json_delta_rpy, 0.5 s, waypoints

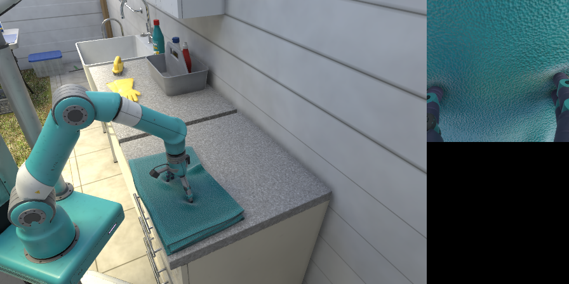R 350 270 895, 1 0 -100, -83 56 -1, 106, tips 0 -65 121, 10 62 124, -10 63 123. Camera 671 -350 1578, -25 77 -58, 95 31 0

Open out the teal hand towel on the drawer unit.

{"arm": {"position": {"x": 14.8, "y": -41.7, "z": 50.2}, "rotation": {"roll": 2.0, "pitch": 2.8, "yaw": -3.6}, "grip": 0.79, "thumb": {"thumb_x": 0.0, "thumb_y": 16.1, "thumb_z": 1.2}, "index": {"index_x": 0.0, "index_y": -14.1, "index_z": -0.1}, "middle": {"middle_x": 0.0, "middle_y": -14.6, "middle_z": 0.1}}}
